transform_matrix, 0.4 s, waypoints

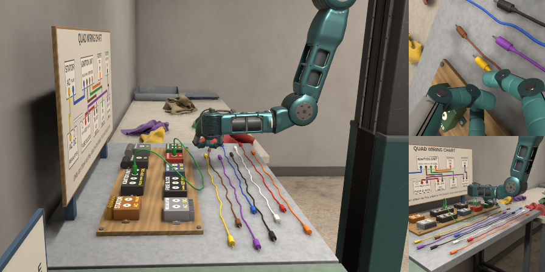R 407 -203 951, -3 -71 -70, 2 70 -71, 14, tips 0 14 132, 14 8 152, -14 8 152. Base. Camera 551 1150 1310, -10 -97 -24, -100 9 3
matrix: -0.999 0.023 -0.025 0.407 0.034 0.703 -0.710 -0.203 0.001 -0.710 -0.704 0.951; gripper: 0.014; thumb: 0.000 0.014 0.132; index: 0.014 0.008 0.152; middle: -0.014 0.008 0.152
base: 0.000 0.000 0.000

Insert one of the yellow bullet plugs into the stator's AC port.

matrix: -1.000 0.011 -0.013 0.407 0.017 0.705 -0.709 -0.230 0.001 -0.709 -0.705 0.935; thumb: 0.000 0.015 0.130; index: 0.015 0.008 0.152; middle: -0.013 0.008 0.152
